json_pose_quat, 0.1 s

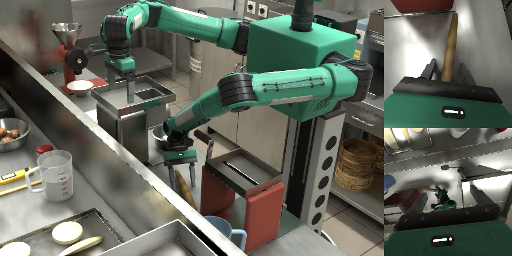R 672 -169 362, 0 0 -100, 0 -100 0, 110. L 513 -41 18, 20 52 -83, 94 -34 1, 60. Camera 1297 1030 967, -53 -70 -48, -81 59 3
{"right": {"position": [0.672, -0.169, 0.362], "rotation": [0.000, 1.000, 0.000, -0.001], "gripper": 0.110}, "left": {"position": [0.513, -0.041, 0.018], "rotation": [0.166, -0.783, -0.548, -0.242], "gripper": 0.060}}

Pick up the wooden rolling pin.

{"right": {"position": [0.672, -0.169, 0.363]}, "left": {"rotation": [0.166, -0.782, -0.548, -0.246], "gripper": 0.020}}
